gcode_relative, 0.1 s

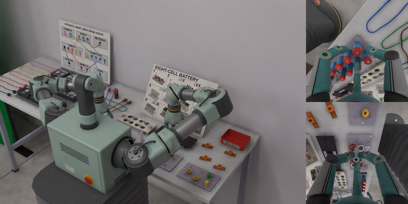R 447 -96 163, 0 0 -100, -87 50 0, 10, tips 0 -15 146, 10 6 146, -10 6 146. L 391 327 88, 0 0 -100, 25 97 0, 51, tips 0 33 147, 29 -17 147, -29 -17 147. Base. Camera -717 -860 1263, 67 51 -55, 59 -81 -3

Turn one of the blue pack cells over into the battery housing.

T1 G91 G1 X-0.5 Y0.5 Z-2.0 A-0.7 B-0.7 C0.0 S0.0
T2 G91 G1 X0.0 Y0.0 Z0.0 A0.0 B0.0 C0.0 S50.8
